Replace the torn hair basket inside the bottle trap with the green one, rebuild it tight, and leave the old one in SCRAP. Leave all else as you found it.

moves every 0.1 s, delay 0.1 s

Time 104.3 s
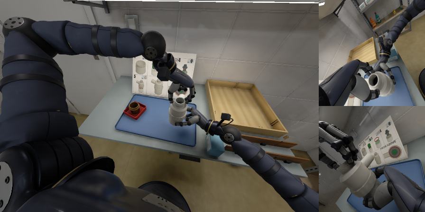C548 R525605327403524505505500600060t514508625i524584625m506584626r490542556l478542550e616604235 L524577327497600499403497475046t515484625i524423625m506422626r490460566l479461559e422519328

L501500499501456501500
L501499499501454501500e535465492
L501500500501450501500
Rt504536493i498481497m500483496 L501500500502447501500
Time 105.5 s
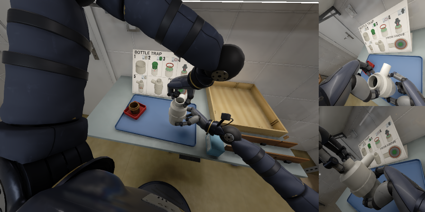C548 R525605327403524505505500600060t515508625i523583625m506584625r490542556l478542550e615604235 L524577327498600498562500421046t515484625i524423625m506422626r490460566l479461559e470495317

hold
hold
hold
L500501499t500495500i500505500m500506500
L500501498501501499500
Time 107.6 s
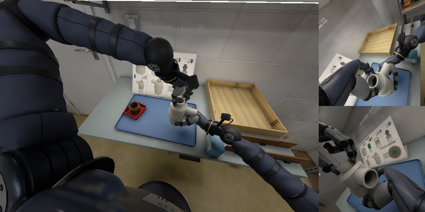C548 R525605327403524505505500600060t515508625i523583625m506583625r490542556l478542550e616604235 L524578327496600500410497456035t516478624i524429625m506429626r490459557l478459552e424518328

L500500501498543500500t498480495r500499499
L500500501498544500500t498479495i499510498m500511497r500498499
L500500500498544500500
L501500500498547500500
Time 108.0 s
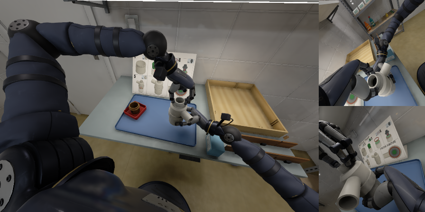C548 R525605327403524505505500600060t516508625i523583625m506583625r490542556l478542550e616604235 L524578327497600501402497518035t516478624i524429625m506429626r490458556l478458551e424529333

L501500500498551500500e531517517
Rt501536493i499482498 L501500500498555500500
L501500500499556500500t499481495i499509498e547510515
L501500500499556500500
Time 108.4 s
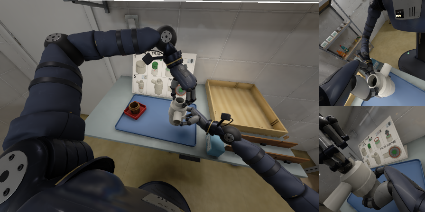C548 R525605327403524505505500600060t516508625i523583625m506584625r490542556l478542550e616604235 L524578327497600500440498580034t515478625i524429625m506429626r490457556l478458551e439536339

L501500500499556500500e552503508
L500500499499552501500
L500500499499544501500m500510497
L500500500500533501500t499490498i499505499m500506498e529499499
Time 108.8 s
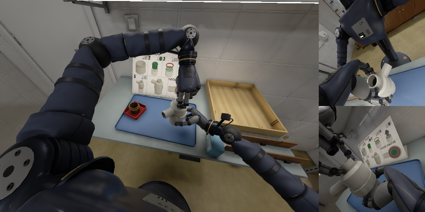C548 R525605327403524505505500600060t515508625i524583625m506584625r490542556l478542550e615604235 L524578327498600500513501599035t515478624i524429625m506429626r490457556l478458551e457538342

L500500500501521500500t500499500i500501500m500501500
L500499500501511500500t500501500i500499500m500499500
Lt500502500i500497500m500497500
L500500500500499501500t499503500i500496500m500496500
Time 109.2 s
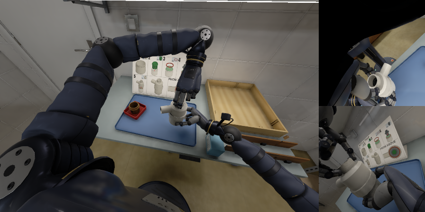C548 R525605327403524505505500600060t515508625i523583625m506584625r490542556l478542550e616604235 L525578327498600500539501592038t516480625i524427625m506428626r490457556l478458551e462537341

L500500500500496501500t499507500i500493500m500492500r500501502l500501501
L500500500501487500500t499514500i500486500m500486500r500502504l501502503
L499500500501471500500t499520499i500479500m500480499r500501503l501502506e477499501
L498500500501457500500t500518499m500482499r500501506l500500504
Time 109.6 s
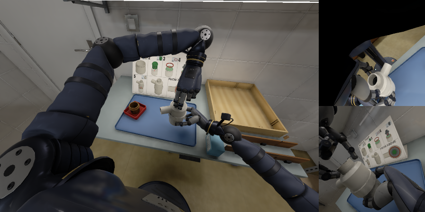C548 R525605327403524505505500600060t514508625i523583625m506584625r490542556l478542550e615604235 L525578327498600500526500597059t515490625i524416626m506416626r490459558l478460553e457537342

L498500500502447500500i500489500r500501505l500501503e454496497
L499500500502442500500t500505500r500500504l500500502e447492492
L499499499501441499500r500500502
L500499499501441499500r500500502l500500502e450490485
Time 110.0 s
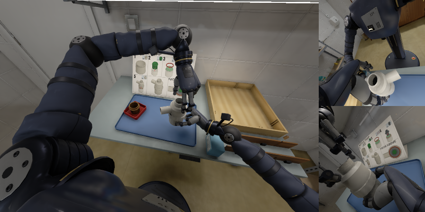C548 R525605327403524505505500600060t514508625i523583625m506584625r490542556l478542550e616604235 L524578327496600501451497587088t515505624i524401626m506402625r490459564l478460557e437535339

L500499500502443500500
L500499499502447500500e467481482
L500499498501452499500r500500501l501500501
L500499499501455499500e486471482
